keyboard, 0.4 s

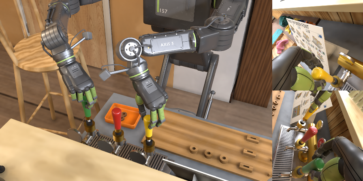R -174 724 802, 0 100 0, 64 0 -77, 21, tips 15 28 124, 24 64 125, 6 65 125, -10 42 56, -22 42 51. L 24 725 710, 0 100 0, -65 0 76, 21, tips 15 -28 124, 24 -64 126, 5 -64 125, -10 -42 56, -22 -42 51. Base. Camera 985, -1 65 76, 100 2 0

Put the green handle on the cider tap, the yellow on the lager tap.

R> f6 w1 x15 L> f6 x15 ring -1 -1 -1
